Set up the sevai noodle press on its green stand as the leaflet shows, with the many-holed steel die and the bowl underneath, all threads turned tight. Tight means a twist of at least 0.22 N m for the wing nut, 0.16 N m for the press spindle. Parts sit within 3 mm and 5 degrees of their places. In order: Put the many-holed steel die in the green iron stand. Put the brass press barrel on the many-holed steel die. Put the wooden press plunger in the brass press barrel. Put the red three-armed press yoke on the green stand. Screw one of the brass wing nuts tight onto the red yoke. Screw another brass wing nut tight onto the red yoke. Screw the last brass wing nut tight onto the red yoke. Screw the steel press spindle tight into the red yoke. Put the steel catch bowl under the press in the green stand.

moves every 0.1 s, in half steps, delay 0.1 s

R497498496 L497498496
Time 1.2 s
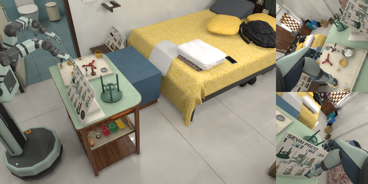C542 R366724574500600499599500511081t513490603i518589604m503590605r489590602e289678524 L313726660500600501401500488081t513510603i518411604m503411605r489410602e270668600

R497494496 L497492496
R497480496e502484502 L498480498e502482502
R498468498e502468502 L498468498e504468501
R498464498e504464501 L498466498e504464501
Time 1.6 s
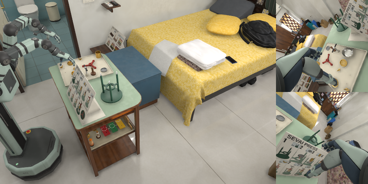C542 R366721574499600499599501511081t513490603i518589604m503590605r489590602e289677524 L313723660500600501401500488081t513510603i518411604m503411605r489410602e270667600

R497478496e504480501 L497478496e504478501
hold
hold
hold
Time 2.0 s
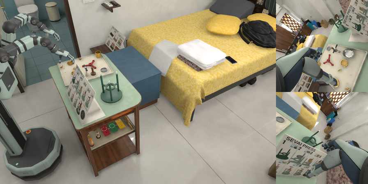C542 R366718574500600499599501511081t513490603i518589604m503590605r489590602e289671524 L313720660500600500401500488081t513510603i518411604m503411605r489410602e271661600

hold
hold
B501501496
B504506486
L500498498 B508512471
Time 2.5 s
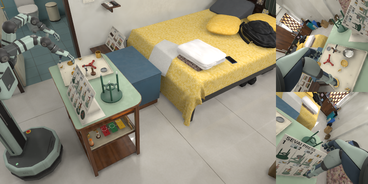C542 R366717574500600499599500511081t513490603i518589604m503590605r489590602e289671524 L313719660500600500401500488081t513510603i518411604m503411605r489410602e271661600

B512518456
B516523443
B520526434
B522528428
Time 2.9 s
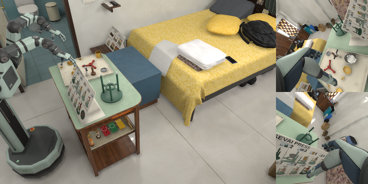C542 R372718565499600499600501499081t513490603i518589604m503590605r489590602e290671524 L329719656500600500400500500081t513510603i518411604m503411605r489410602e281661602

B522529425
B522529426
B520527431
B518524440
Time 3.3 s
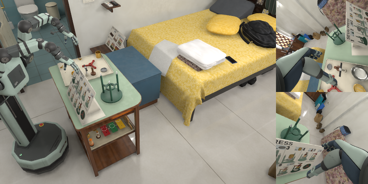C542 R381718547499600499598501478081t513490603i518589604m503590605r489590602e292671524 L359719645500600501402500521081t513510603i518411604m503411605r489410602e299661602

B514520451
B510514465
B505507480
hold
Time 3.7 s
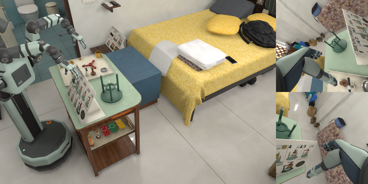C542 R385718533499600499593501464081t513490603i518589604m503590605r489590602e293671524 L378720634500600501406499535081t513510603i518411604m503411605r489410602e312661600

hold
hold
hold
hold
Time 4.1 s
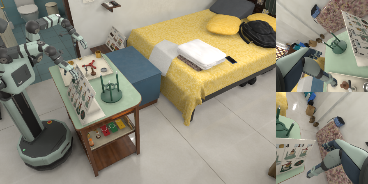C542 R384717532499600500593500463081t513490603i518589604m503590605r489590602e293671524 L378719632500600501407500536081t513510603i518411604m503411605r489410602e312661599

hold
hold
hold
hold
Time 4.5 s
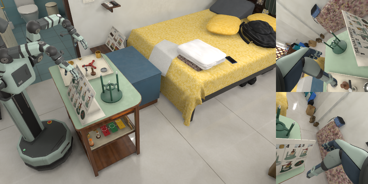C542 R385718532499600499593501463081t513490603i518589604m503590605r489590602e293671524 L379720633500600501407500536081t513510603i518411604m503411605r489410602e313661600

hold
hold
Lr500501500
Li501500500m501500500r500517501
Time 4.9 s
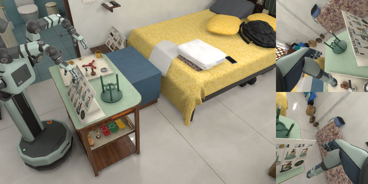C542 R385717532499600499593501463081t513490603i518589604m503590605r489590602e293671524 L378719633500600501407500536081t513510603i518411604m503411605r489410602e313661600

Li502500500r501544490
Lm502500500r502553464
Lr502537457
hold
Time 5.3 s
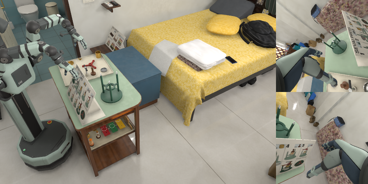C542 R385718532499600499593501463081t513490603i518589604m503590605r489590602e293671524 L378719633500600501407500536081t513510603i519411604m504411605r490454591e313661600

Lr501502487
Lr500500495
R493500495 L498500502t500498501i500503501m500502500r500499496
R482504481500502500500 L509508516500496500500t500499500m500501500e504496522
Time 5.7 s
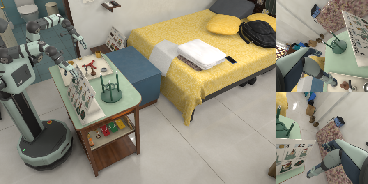C542 R385717532499600499593501463081t513490603i518589604m503590605r489590602e293671524 L378719633500600501407500536081t513511603i520411604m505411605r492467559e313661600

R466510462 L521522534500494500500t500489503i500508502m500506501r500500498e513498536
R450516445500504500500 L533548552500490500500t500498501i500501500m500503500r500500499
R440520435500504498500 L544572565500488500500
R434522428502506500500 L548588568500488500500
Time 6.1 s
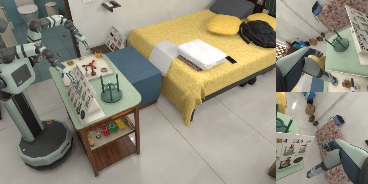C542 R379720525499600499592501461081t513490603i518589604m503590605r489590602e289667516 L383725639499600500405499532076t513505605i520417606m505415606r492467556e316662606

R434522426502506500500 L546594568500488498500
R431522422500506500500 L543596569502488498500
R429524423500506500500 L542596567502488498500
R432522424500506500500 L541598563500488498500
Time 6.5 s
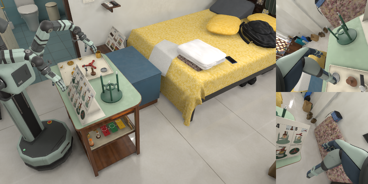C542 R366725510500600500591500458081t513490603i518589604m503590605r489590602e277663501 L393744654499600500403499524080t513507604i520414605m505415605r492467555e330669618

R433524424500506500500 L541602559500488498500
R433524424500506500500e448510435 L538606556500488500500
R431524422500506500500e451524420 L535606552500490500500
R431524422500506500500e455542407 L532606547502492498500
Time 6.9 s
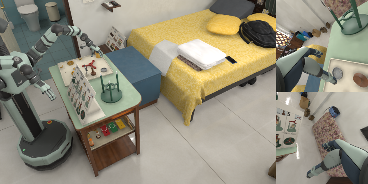C542 R352730495500600500589500454081t513490603i518589604m503590605r489590602e266663487 L401766667499600500401499516080t513507604i520414605m505415605r492467555e342682631

R431524422500506500500e458556402 L526606540502492498500
R433522424e457562409 L518596527
R436520427498504500500e455556428 L512582518500496498500
R445518440498506500500 L506564509
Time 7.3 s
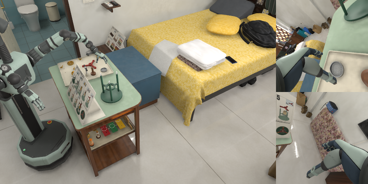C542 R339735479500600500587500451081t513490603i518589604m503590605r489590602e255674467 L407788676499600500401499511080t513507604i520414605m505415605r492466555e349699641

R458514455 L501548504
R476508474500502502500 L498528500
R490502490 L500514500
L500506500
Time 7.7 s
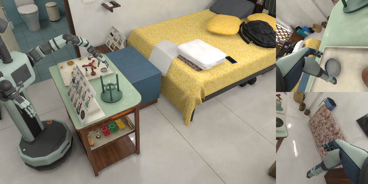C542 R330738469500600500586500449081t513490603i518589604m503590605r489590602e247681460 L408799677500600500400500510080t513507604i520414605m505415605r492466555e351707644

R498500500 L498502498
hold
hold
hold
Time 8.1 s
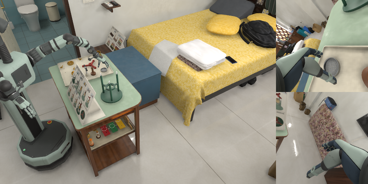C542 R330738469500600500586500448081t513490603i518589604m503590605r489590602e247680460 L408800677500600500400500510080t513507604i520414605m505415605r492466555e351707644

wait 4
R495498497 L496496499
hold
hold
R496498499
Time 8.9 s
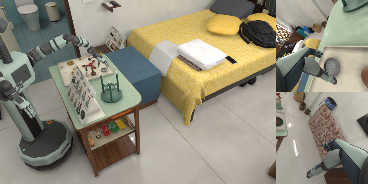C542 R330738469500600500586500448081t513490603i518589604m503590605r489590602e247681460 L408800677500600500400500510080t513507604i520414605m505415605r492466555e351707644

hold
hold
L498502500
L498508500
L498510500500498500500
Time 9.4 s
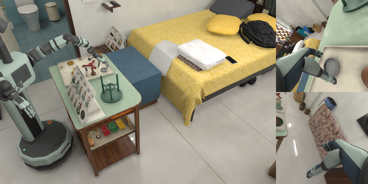C542 R330738469500600500586500448081t513490603i518589604m503590605r489590602e247681460 L408800677500600500400500510080t513507604i520414605m505415605r492467555e351707644

L500510502
L500510500
L500510500
L500508500
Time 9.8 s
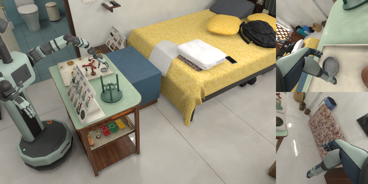C542 R330738469500600500586500448081t513490603i518589604m503590605r489590602e247681460 L408802677500600500400500509080t513507604i520414605m505415605r492466555e351709645

L498508500
L498510500
L498510500
L498510500
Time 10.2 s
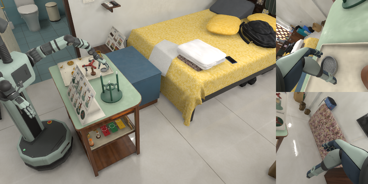C542 R330738469500600500586500448081t513490603i518589604m503590605r489590602e247681460 L409805677500600500400500509080t513507604i520414605m505415605r492467555e352711646

L498510500
L498508498
L498506498
L498506498
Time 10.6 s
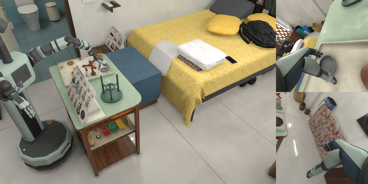C542 R330738469500600500586500448081t513490603i518589604m503590605r489590602e247681460 L409807678500600500400500509080t513507604i520414605m505415605r492467555e352713646

L498504498
L498504498
L498504498
L498504500
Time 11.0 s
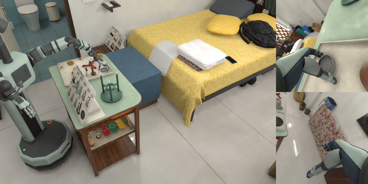C542 R330738469500600500586500448081t513490603i518589604m503590605r489590602e247681460 L409809677500600500400500509080t513507604i520414605m505415605r492467555e352714646

L498498498
Lm500499500
hold
L498498500
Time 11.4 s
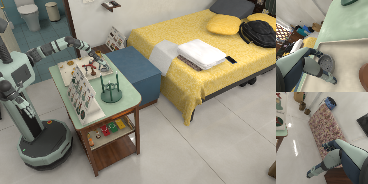C542 R330738469500600500586500448081t513490603i518589604m503590605r489590602e247681460 L409809677500600500400500509080t513507604i520414605m505414605r492467555e352714646

hold
hold
L498494500t500499500i500502500m500501500
L498492500500500502500t500495500i500506500m500505500
Lt500495500i500506500
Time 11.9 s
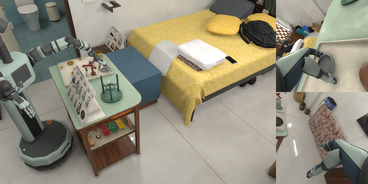C542 R330738469500600500586500448081t513490603i518589604m503590605r489590602e247681460 L409809678500600500400500509080t513507604i520415605m505414605r492466555e352714646

Lt500495500i500506500m500505500
Lt500495500i500506500m500505500
L498498498t500495500i500506500m500505500
Lt500495500i500501500m500505500
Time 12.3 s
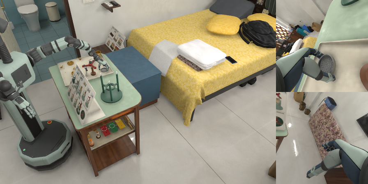C542 R330738469500600500586500448081t513490603i518589604m503590605r489590602e247681460 L409808678499600500400499509066t513500605i520423605m505421605r492467555e352714646

Lt499500500m500505500
Lm500505500
Lt500493500i500505500m500503500
Lt501485500i500508500m500504500r500500498
Lt501479499i500510500m500507499
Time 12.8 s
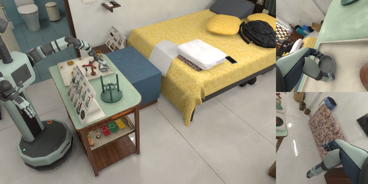C542 R330738469500600500586500448081t513490603i518589604m503590605r489590602e247681460 L409808678499600500400499509060t513498604i520426605m505425605r492466555e352714646

Lm500508499r500500497
Lt501480499i499510500m500509499
L498492498t501481499r500500498
L500466492r500500498
L504436479500496500500
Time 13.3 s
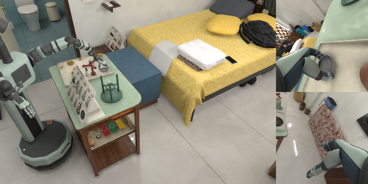C542 R330738469500600500586500448081t513490603i518589604m503590605r489590602e247681460 L409808678499600500400499509058t513496604i520426605m505425605r492466552e352714646

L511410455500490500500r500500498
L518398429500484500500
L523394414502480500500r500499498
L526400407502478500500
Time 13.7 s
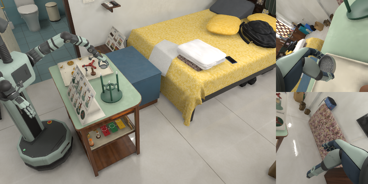C542 R330738469500600500586500448081t513490603i518589604m503590605r489590602e247681460 L412790667500600500400500501058t513496604i520426605m505425605r492466550e351699636

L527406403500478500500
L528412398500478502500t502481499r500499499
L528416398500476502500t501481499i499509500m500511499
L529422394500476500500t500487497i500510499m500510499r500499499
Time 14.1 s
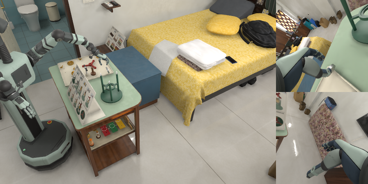C542 R330738469500600500586500448081t513490603i518589604m503590605r489590602e247681460 L419770646500600500401500485034t514481604i519435605m505433604r492465548e346685615

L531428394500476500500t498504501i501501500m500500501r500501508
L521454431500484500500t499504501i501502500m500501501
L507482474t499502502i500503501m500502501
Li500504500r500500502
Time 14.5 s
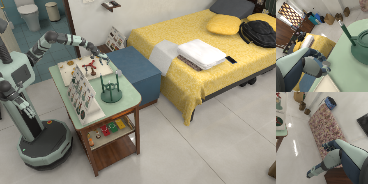C542 R330738468500600500586500448081t513490603i518589604m503590605r489590602e247681460 L424758628500600500404500471029t513480604i520439605m505437605r492466555e340680600

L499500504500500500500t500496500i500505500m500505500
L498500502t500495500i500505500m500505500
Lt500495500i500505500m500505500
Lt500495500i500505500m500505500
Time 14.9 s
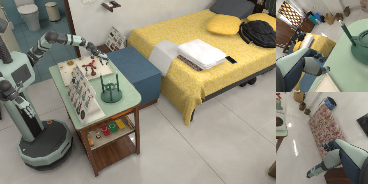C542 R330738469500600500586500448081t513490603i518589604m503590605r489590602e247681460 L424759629500600500404500471018t513475605i520445605m505443605r492466556e340680600

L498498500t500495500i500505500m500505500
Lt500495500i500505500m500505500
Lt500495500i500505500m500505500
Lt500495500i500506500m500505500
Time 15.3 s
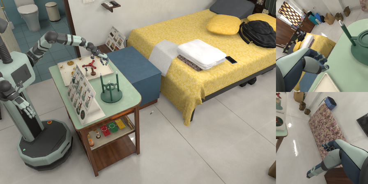C542 R330738469500600500586500448081t513490603i518589604m503590605r489590602e247681460 L424759629500600500404500471007t513469605i520451605m505449605r492466556e340680600

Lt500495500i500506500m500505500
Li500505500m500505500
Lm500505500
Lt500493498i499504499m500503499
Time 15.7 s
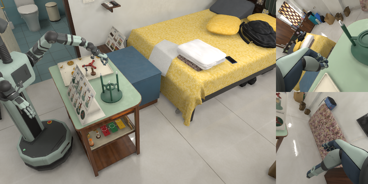C542 R330738469500600500586500448081t513490603i518589604m503590605r489590602e247681460 L424759629500600500404500471000t513465605i520456606m505455605r492466556e340680599

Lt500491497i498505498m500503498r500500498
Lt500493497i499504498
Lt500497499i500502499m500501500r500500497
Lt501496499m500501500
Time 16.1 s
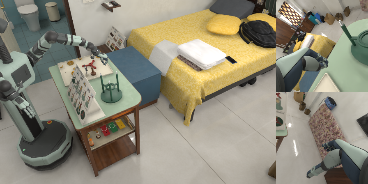C542 R330738469500600500586500448081t513490603i518589604m503590605r489590602e247681460 L424759629500600500404500471000t512463604i520458605m506456605r492466554e340680599

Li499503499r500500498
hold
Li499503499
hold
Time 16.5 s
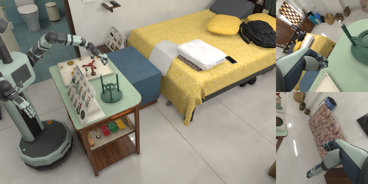C542 R330738469500600500586500448081t513490603i518589604m503590605r489590602e247681460 L424759629500600500404500471000t513463605i520458605m506456605r492466552e340680600

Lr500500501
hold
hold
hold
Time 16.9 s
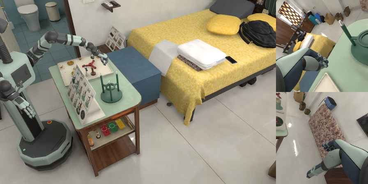C542 R330738469500600500586500448081t513490603i518589604m503590605r489590602e247681460 L424759629500600500404500471000t513463605i521458605m506456605r492466552e340680600

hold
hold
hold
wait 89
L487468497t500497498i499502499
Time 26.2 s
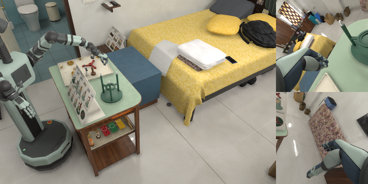C542 R330738469500600500586500448081t513490603i518589604m503590605r489590602e247681460 L424759629500600500404500471000t513463605i521458605m506456605r492466552e340680600

L474436491t500506501i500493502m500492501r500500501
L463408487t500526502i503476503m501478502r500500502
L458400484t500541500i500461500m500462500r500500503
L458394484t500537498i500470499m499470499
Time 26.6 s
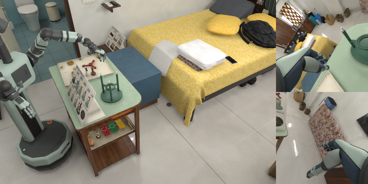C542 R330738469500600500586500448081t513490603i518589604m503590605r489590602e247681460 L419745627500600500404500471022t513477607i522443608m506442607r492466554e333674598

L458394484i497479497m499479498
L460396486
L463404487
L469422490t500501500
